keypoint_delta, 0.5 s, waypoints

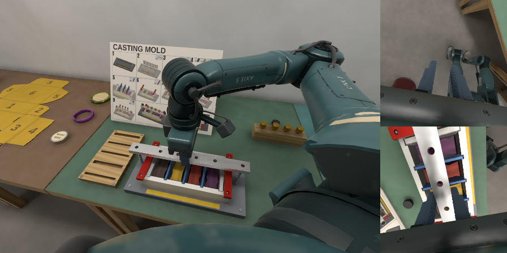R -8 344 251, 1 100 0, -21 1 -98, 27. L -421 226 2, 1 100 0, 84 -1 54, 27. Base. Camera 464, 0 69 72, 100 0 0

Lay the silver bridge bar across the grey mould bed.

R500511500494500473506500527 L500500500500500500500500500 B500500500
